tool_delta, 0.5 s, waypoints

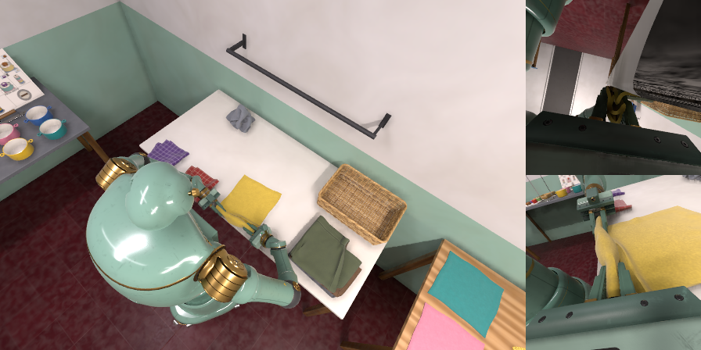R -7 1268 444, -70 39 59, 64 -1 77, 18. L -140 1270 522, 71 39 -59, 64 0 77, 18. Base. Camera 1288, 5 86 51, 100 -6 0

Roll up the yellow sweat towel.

R509500495500500500492 L492504496500499500492 B500500500
